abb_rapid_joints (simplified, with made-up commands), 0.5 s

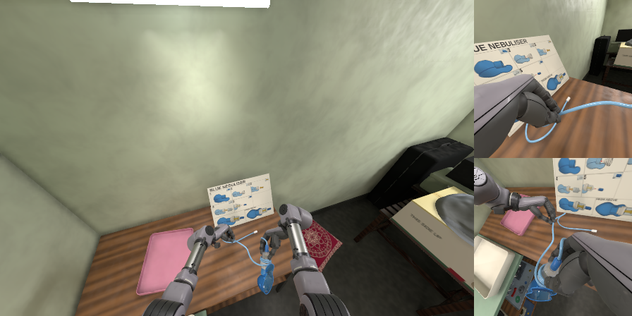R joints 46 -6 40 30 -100 -4, 520 -95 261, -79 28 -54, 60 51 -62, 27, tips 13 29 124, 23 71 125, 5 72 126, -12 43 56, -28 40 51. L joints 35 -4 37 49 -42 -31, 620 75 144, -5 -54 -84, -97 23 -9, 0, tips 15 -39 126, 21 -53 126, 5 -51 127, -11 -47 122, -28 -49 110. Torso joints 704. Base. Head 6 40. Camera 245 9 1028, 76 8 -64, 10 -99 0
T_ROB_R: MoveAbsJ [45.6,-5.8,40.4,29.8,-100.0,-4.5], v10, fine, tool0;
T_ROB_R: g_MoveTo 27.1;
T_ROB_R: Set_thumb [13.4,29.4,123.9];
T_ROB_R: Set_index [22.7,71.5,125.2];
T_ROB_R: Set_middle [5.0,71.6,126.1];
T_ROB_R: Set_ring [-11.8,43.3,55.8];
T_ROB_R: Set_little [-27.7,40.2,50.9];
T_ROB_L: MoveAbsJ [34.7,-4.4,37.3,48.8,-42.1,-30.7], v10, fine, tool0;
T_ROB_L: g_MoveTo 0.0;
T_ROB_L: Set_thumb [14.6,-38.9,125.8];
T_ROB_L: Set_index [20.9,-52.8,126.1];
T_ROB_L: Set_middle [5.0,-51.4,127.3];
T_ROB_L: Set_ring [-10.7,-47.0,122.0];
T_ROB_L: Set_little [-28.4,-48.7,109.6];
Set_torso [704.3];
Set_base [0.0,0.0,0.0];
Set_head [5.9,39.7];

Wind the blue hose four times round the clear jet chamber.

T_ROB_R: MoveAbsJ [37.7,1.2,45.4,65.8,-99.2,2.4], v300, fine, tool0;
T_ROB_R: g_MoveTo 12.7;
T_ROB_R: Set_thumb [21.1,73.0,101.1];
T_ROB_R: Set_index [20.7,47.9,117.3];
T_ROB_R: Set_middle [5.0,46.1,115.3];
T_ROB_R: Set_ring [-11.7,43.4,55.8];
T_ROB_R: Set_little [-27.6,40.3,50.9];
T_ROB_L: MoveAbsJ [32.0,-2.1,41.5,61.4,-43.5,-28.6], v150, fine, tool0;
T_ROB_L: Set_thumb [16.9,-59.4,118.0];
T_ROB_L: Set_index [19.8,-43.0,122.1];
T_ROB_L: Set_middle [5.0,-43.1,123.1];
T_ROB_L: Set_ring [-10.3,-47.0,122.0];
T_ROB_L: Set_little [-28.8,-49.1,109.6];
Set_base [0.1,0.1,0.0];
Set_head [5.8,39.8];
